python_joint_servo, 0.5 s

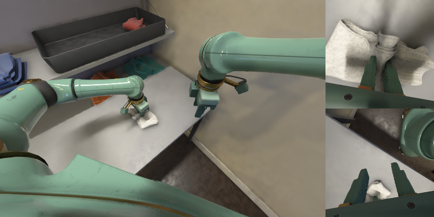R joints 106 18 -99 106 126 -98 14, 410 -26 215, 0 0 -100, -97 -23 0, 41. L joints 63 49 -81 103 93 -94 56, 436 240 20, 0 0 -100, 46 89 0, 13. Torso joints 338. Base. Head 17 54. Camera 135 22 564, 56 17 -81, 30 -95 0
right.servo_j([1.851, 0.311, -1.730, 1.849, 2.207, -1.706, 0.238])
right.gripper.move(0.041)
left.servo_j([1.107, 0.849, -1.418, 1.804, 1.626, -1.646, 0.979])
left.gripper.move(0.013)
torso.move(0.338)
base.move(0.000, 0.000, 0.000)
head.move(0.302, 0.950)

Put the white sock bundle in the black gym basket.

right.servo_j([1.852, 0.311, -1.730, 1.850, 2.207, -1.706, 0.238])
left.servo_j([1.156, 0.866, -1.417, 1.842, 1.699, -1.708, 1.009])
left.gripper.move(0.007)
